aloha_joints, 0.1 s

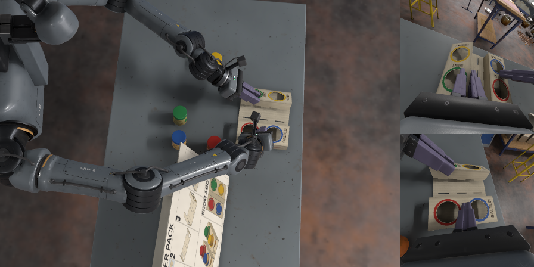R joints 93 18 -125 57 -15 25 -118, 729 -64 53, 34 58 -74, 93 -12 34, 0. L joints 49 24 -58 82 -21 -43 -96, 710 52 51, 78 -27 -56, -16 -96 25, 12. Torso joints 355. Base. Camera 460 -774 1965, 4 35 -94, 100 -4 2
[0.847, 0.419, -1.010, 1.437, -0.359, -0.744, -1.673, 0.13, 1.616, 0.316, -2.188, 1.000, -0.265, 0.440, -2.054, 0.00, 0.355, 0.000, 0.000, 0.000]

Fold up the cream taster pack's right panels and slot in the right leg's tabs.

[0.872, 0.394, -1.044, 1.450, -0.355, -0.806, -1.691, 0.10, 1.604, 0.311, -2.194, 0.996, -0.268, 0.437, -2.054, 0.00, 0.355, 0.000, 0.000, 0.000]
